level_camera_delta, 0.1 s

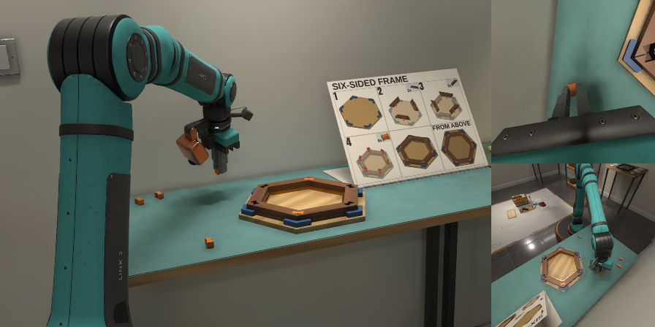R -91 380 1387, -4 95 32, 66 27 -70, 13. Camera 455, -2 26 96, 100 6 0

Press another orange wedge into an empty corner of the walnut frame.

R561500462499494499487
